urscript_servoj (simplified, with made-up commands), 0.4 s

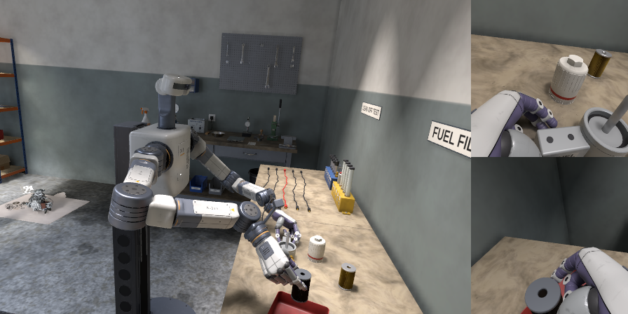R joints 85 76 -97 107 26 -66 150, 617 -484 1020, 74 11 -67, 14 -99 -1, 25, tips 15 20 124, 15 74 125, 6 45 63, -10 43 56, -22 41 51. L joints 42 21 -59 92 33 -41 78, 596 -81 900, 0 -76 -65, -100 0 0, 42, tips 15 -18 124, 24 -75 126, 6 -75 125, -10 -40 66, -22 -39 60. Torso joints 713. Base. Camera 515 -1205 1531, -13 96 -26, 99 15 7
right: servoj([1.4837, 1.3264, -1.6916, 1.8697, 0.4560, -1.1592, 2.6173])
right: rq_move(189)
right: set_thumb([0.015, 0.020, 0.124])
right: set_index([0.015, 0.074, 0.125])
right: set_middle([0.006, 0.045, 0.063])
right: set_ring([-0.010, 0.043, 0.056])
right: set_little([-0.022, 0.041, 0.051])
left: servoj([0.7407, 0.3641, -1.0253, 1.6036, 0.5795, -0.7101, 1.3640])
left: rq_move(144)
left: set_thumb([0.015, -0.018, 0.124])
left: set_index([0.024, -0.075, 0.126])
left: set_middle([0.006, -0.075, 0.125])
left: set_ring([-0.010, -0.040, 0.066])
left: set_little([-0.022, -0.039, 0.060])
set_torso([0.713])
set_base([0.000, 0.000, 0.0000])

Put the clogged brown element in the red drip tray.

right: servoj([1.4366, 1.3241, -1.6911, 1.7827, 0.4255, -1.1233, 2.6568])
right: rq_move(230)
right: set_thumb([0.016, 0.033, 0.122])
right: set_index([0.017, 0.061, 0.123])
right: set_middle([0.007, 0.045, 0.063])
right: set_ring([-0.010, 0.042, 0.056])
right: set_little([-0.021, 0.041, 0.051])
left: rq_move(145)
left: set_index([0.023, -0.076, 0.126])
left: set_middle([0.006, -0.076, 0.125])
left: set_little([-0.021, -0.039, 0.060])
